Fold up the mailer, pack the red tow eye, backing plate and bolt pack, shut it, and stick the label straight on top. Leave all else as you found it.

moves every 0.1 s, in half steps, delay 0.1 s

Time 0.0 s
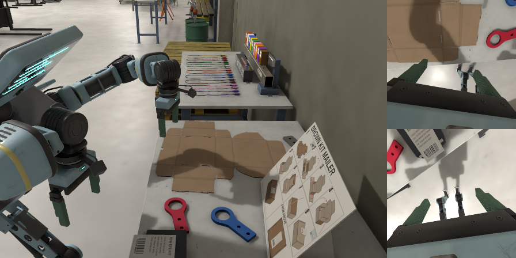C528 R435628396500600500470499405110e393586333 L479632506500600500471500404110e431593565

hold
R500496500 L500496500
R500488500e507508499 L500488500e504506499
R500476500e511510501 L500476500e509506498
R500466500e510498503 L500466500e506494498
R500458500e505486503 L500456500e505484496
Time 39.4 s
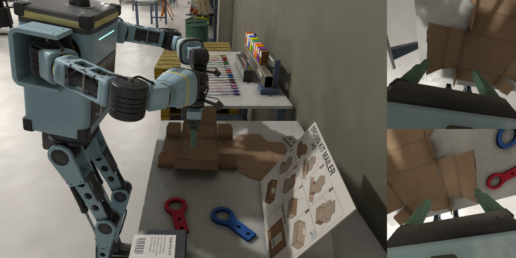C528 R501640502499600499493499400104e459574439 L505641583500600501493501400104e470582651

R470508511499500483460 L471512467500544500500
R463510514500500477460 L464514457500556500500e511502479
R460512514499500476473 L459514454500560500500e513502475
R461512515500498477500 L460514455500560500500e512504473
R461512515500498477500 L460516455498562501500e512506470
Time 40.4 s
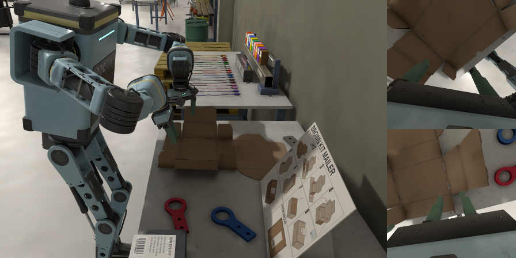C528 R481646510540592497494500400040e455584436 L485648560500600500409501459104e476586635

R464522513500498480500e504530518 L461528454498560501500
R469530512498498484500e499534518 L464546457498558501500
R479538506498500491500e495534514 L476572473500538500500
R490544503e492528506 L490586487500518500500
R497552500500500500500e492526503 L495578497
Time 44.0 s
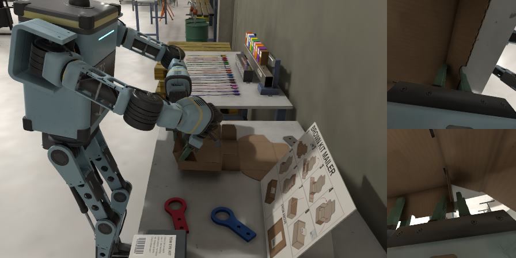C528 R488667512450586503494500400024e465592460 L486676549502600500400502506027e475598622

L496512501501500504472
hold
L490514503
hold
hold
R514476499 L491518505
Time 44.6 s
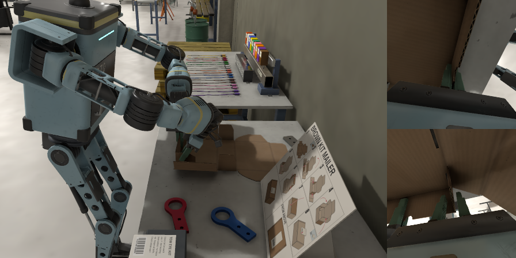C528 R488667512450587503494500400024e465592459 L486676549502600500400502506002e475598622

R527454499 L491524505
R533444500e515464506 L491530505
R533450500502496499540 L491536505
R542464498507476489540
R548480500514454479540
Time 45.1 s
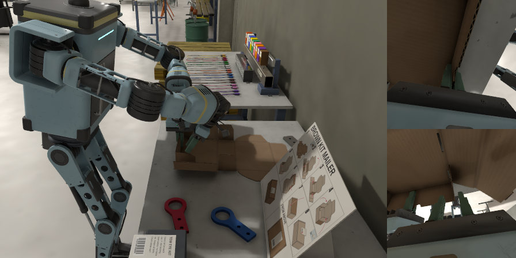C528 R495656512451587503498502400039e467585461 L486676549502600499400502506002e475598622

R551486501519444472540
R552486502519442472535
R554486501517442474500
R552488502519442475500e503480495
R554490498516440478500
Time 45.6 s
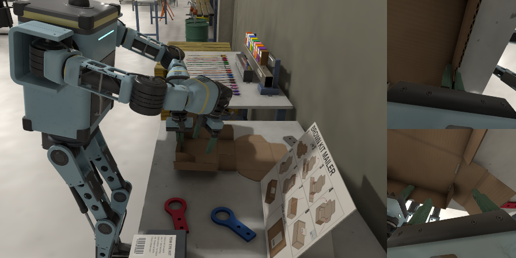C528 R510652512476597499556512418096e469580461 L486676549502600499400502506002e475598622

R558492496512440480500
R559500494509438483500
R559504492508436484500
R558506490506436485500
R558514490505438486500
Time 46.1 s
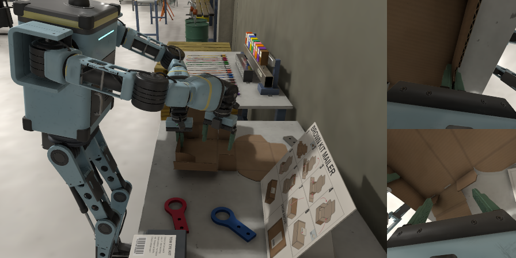C528 R525652510493600499593506465096e470579465 L486676549502600499400502506002e475598622

R551542493503448488500
R538570493503460490500e499530531
R520572497503478495500e497530528
R506556498
R492530499499500498500
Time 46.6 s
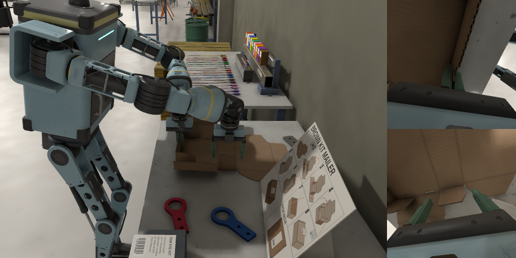C528 R533665509500600500600500495096e470585472 L486676549502600499400502506002e475598622

R480508500
R470488501
R464476500
R458472502
R451474503
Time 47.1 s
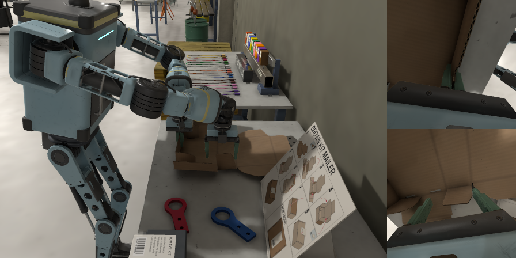C528 R526663509502600500600498495097e469585465 L486676549502600500400502506002e475598622

R446482502
R443488502
R440498501e490492465
R440508501e491496472 Le497512492
R440518501500500510500e490506477
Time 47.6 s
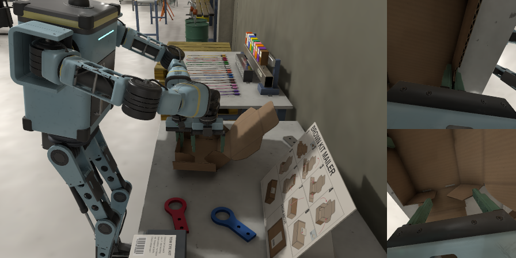C528 R513658510503600500600497495097e466581453 L486676549502600499400502506002e475598622

R443526502500500513500e490512485
R459534499500500513500
R479538499501500512468
R492534496
hold
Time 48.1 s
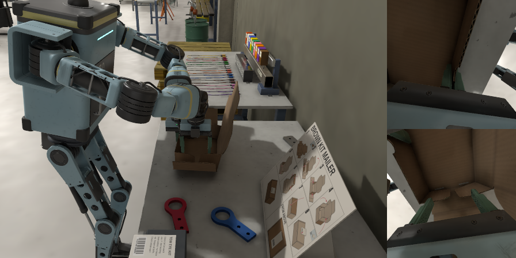C528 R502661511501600500600500494075e463582449 L486676549502600499400502506002e475597622

hold
hold
R505516496
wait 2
L492526503
L492516503502498503521
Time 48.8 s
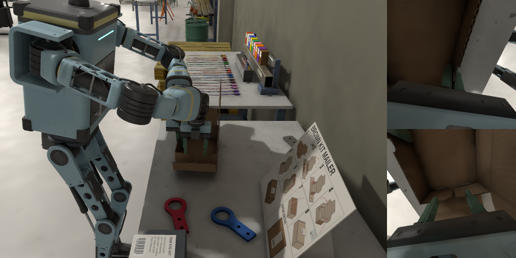C528 R502661511498600501600502495064e464582449 L486676549501600499400501506002e475597622

L492514503
hold
hold
L500494500
L500460500
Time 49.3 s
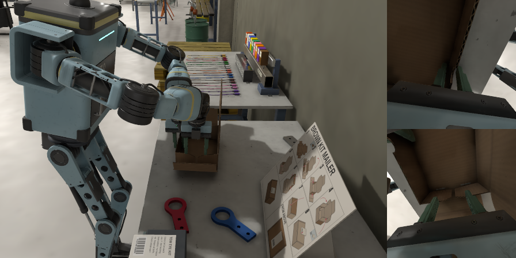C528 R502661511498600501600502495064e464582449 L485677550500600500400500506023e475598622

L500422500
L500404500
L502408509498496501524e513450520
L519436544498472501500
L537464580498446504500
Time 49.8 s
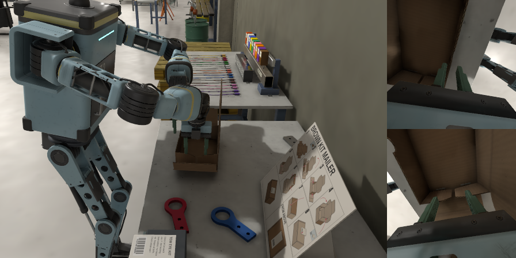C528 R502661511498600501600502495064e464582449 L485657550501600500400501504029e478588626

L546478598495434507500
L549478601494434505500
L548478600495434504500
L546478598497432505500e464478577
L548478600497432505500
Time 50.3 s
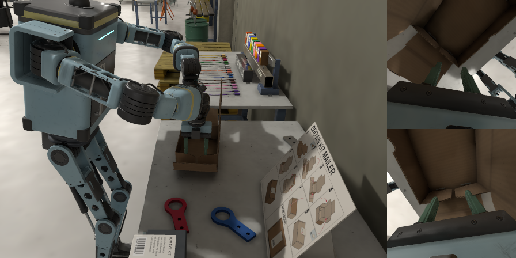C528 R502661511498600500600502495063e464582449 L497648575499600495414497448047e471583650

L546478598495434504500
L536486594494432505500
L526494589492432509500
L517502583490432510500
L511506575489436509500
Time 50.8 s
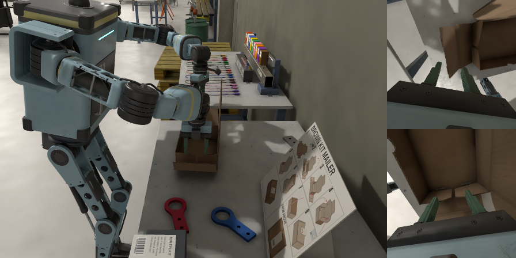C528 R502661511498600501600502495063e464582449 L508643602499599488464489407047e460579667

L506516566489460506500e458494538
L505524555490488503500
L503540536490500500500
L502556519490500500500
L503562508490500500500
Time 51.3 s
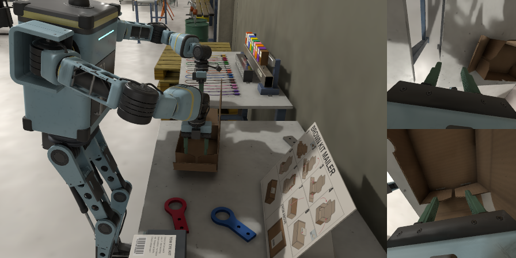C528 R502661511498600500600502495063e464582449 L509649619499597477495477403047e449581676

L503560500488500501500
L503548498491500502500
L501536492492500499500
L500530457480500500500
L497526421464500503500
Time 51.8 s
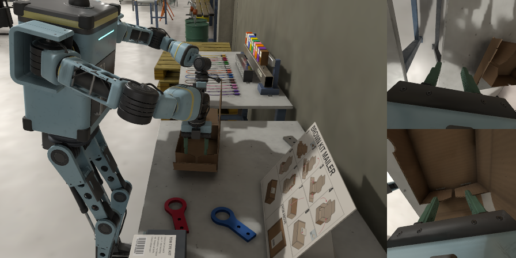C528 R502661511498600500600502495063e464582449 L509662619499595469495469405047e448586675

L498512403458502502500e508534481
L498496407458500502510e506528482
L499484417466500502500
L497478428474500500518
R500516497500500503500 L497480434486500501500
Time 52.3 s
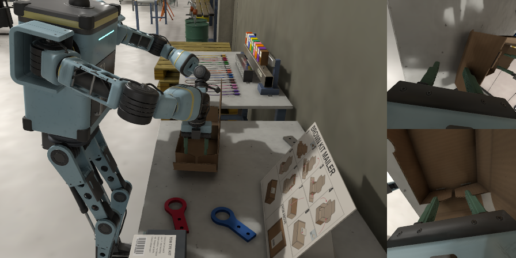C528 R502661511498600500600502495063e464582449 L508663596496579438495438422057e450594670

L498486433
L499492430
L499498430500500500494
L499502440e525504473
L499504453503500500491
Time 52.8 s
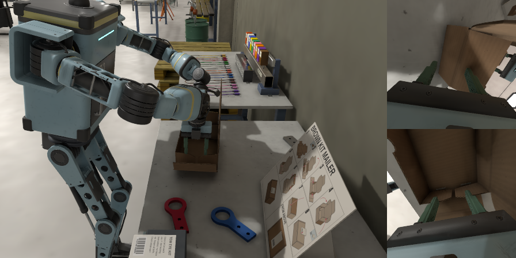C528 R502661511498600500600502495063e464582449 L507659576496574433496433426061e456597663

L501506466510500500500
L500510474519500498496
L499512483532500495500
L497514490541500491500
L499518493543498487500
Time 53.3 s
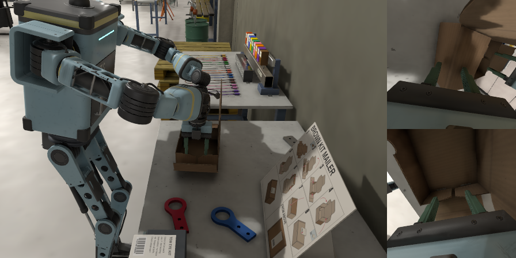C528 R503661511498600500600502495063e464582449 L506661570498583444495444417048e461595658

L498518494543496484500
L500518497541494478500
L500520500540494474500
L501524502535492470500
L503526500531492465500
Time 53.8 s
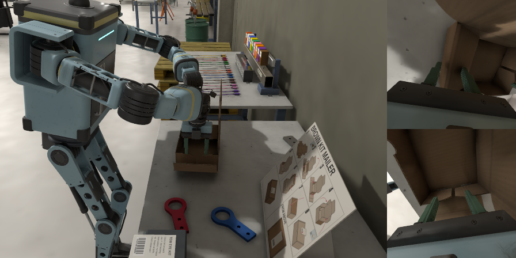C528 R503661511498600500600502495063e464582449 L506664568517596479491480402048e469591649

L504530502524492463500
L504534502519494462500e501528472
L502534503511496471500e498524478
L501526504506496482460e495520487
L502516516505496493460
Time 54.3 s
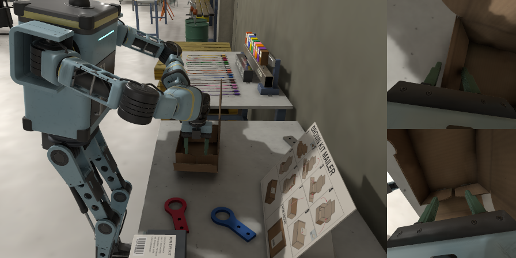C528 R503661511498600500600502495063e464582449 L506671568547588499495501400048e470597641

L503510526504498499460
L503504526500502500469
L502506529500502503500
L502506519495502504500
L501506512492500503500
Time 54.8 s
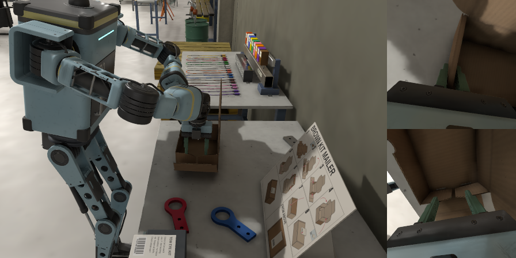C528 R503661511498600501600502495063e464582449 L507673571551586495495498400015e468598645

L500506510503500500500
L501504507511500501500
hold
L501506507
hold
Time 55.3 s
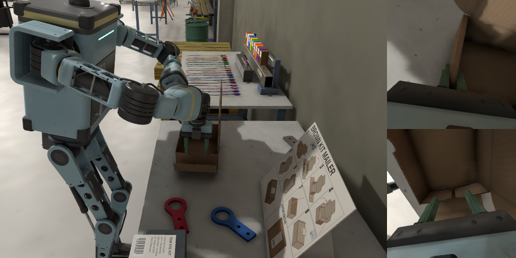C528 R503661511498600501600502495063e464582449 L507673572551586495494498400010e467598645

hold
L501510507504500502508
L501516507
L501526507
L501534507
L501540507e500512490
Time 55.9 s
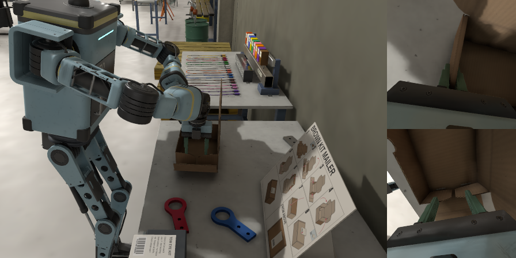C528 R503661511498600501600502495063e464582450 L507673572551586496494499400010e467598645

L501542507504498505508
L501538507
L501534507502498503500
hold
hold
L502516506495498504490
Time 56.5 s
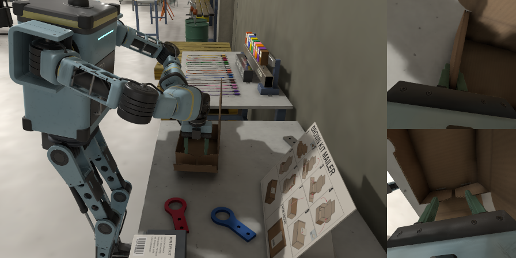C528 R503661511498600501600502495063e464582450 L506675572551586496494499400011e467599644

L501504504490498503500
L501500504497500502500
L502500506504500502500
hold
L502502506501500502500
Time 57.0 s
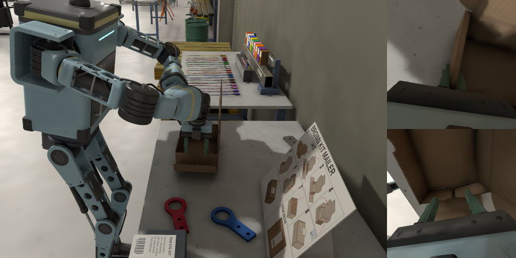C528 R503661511498600501600502495063e464582449 L506675572550586497494500400009e467599645

hold
hold
L501508504501500502508
L501514504
L501520504
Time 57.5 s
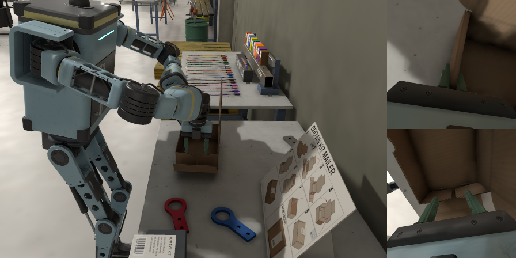C528 R503661511498600501600502495064e464582449 L507675572550586497494500400009e467599644

L501528504
L501534504500498500500
L502536506502498499508
hold
hold
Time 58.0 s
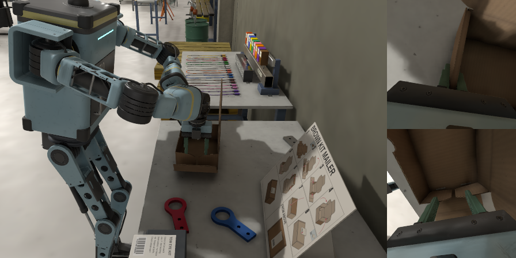C528 R503661511498600501600502495064e464582450 L506676572549587497494500400010e467599644

hold
hold
R499474496 L504518505500500497490e498504501
R498436491500506503484 L502504506e501498504
R504432476501530502500 L504500505e500498503
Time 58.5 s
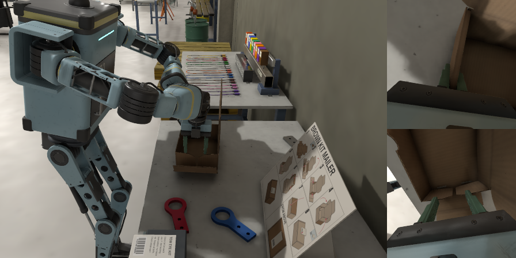C528 R502655510497600501600503493057e464579447 L506676572549587497494500400009e468599645

R501460459501556502500 Le497498500
R498478448504566502500
R499484447506568501500
R498486448504570502500
R499484447504568502500
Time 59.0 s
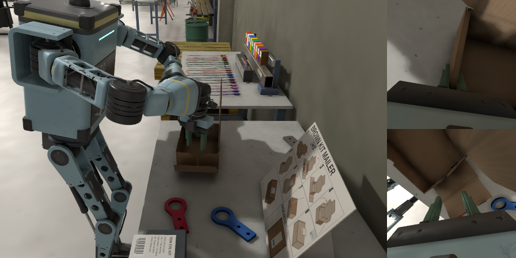C528 R502647498498600505582504444047e458576437 L507675573550587497494500400009e467598645

R499486447505568503500e468490459
R498488446507568505500e466488460
R499492440507568505500
R498498436508568507500
R495504432512566509500
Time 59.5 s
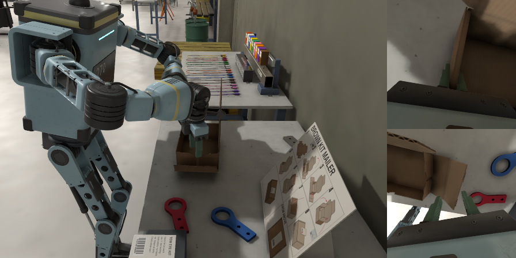C528 R502643483500599511531510405047e448574426 L507675573550587497494500400009e467598645

R499506430513562507500
R497516434511538504500
R497526444508512501500
R499542463510500500500
R500554480510500500500e490516497
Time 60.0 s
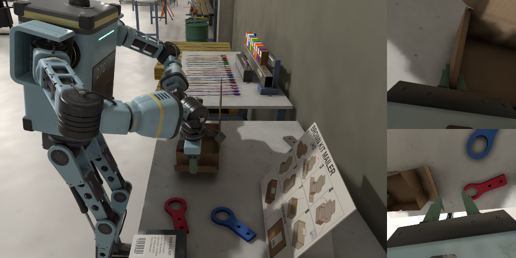C528 R501647466502598521494521402047e436575416 L507675573550587497494500400009e467598645

R499562493511500501500e497520502
R500560497510500500500 L498502501
R500550500509500498500
R502536509509500498500
R500530543522498498500
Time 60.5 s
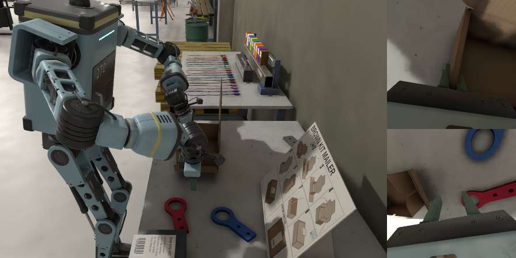C528 R501661464502595530494531405047e435581417 L507675573550587497494500400009e467598645

R503526579534498498500
R504512596542500498500
R503496594542500498510
R501484583534500498500e507524515
R499482582527498499518e512516516
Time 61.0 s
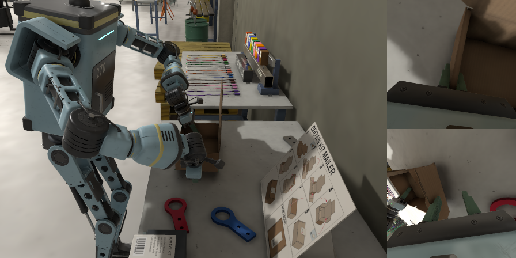C528 R502663488503579562496562422057e436591422 L507676573549587497494500400009e467598645

R505480568514500499500
R503486566
R501492570
R502498567500500500494
R502500562
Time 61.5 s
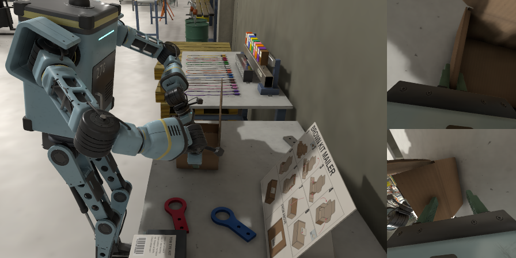C528 R503660506504574567496567426068e442593427 L507675573550587497494500400009e467598645

R501500550498500501485
R500504536490500500500e528490519
R500510526480498500496e532480521
R500512516469500499500e537472524
R497514510461500495500
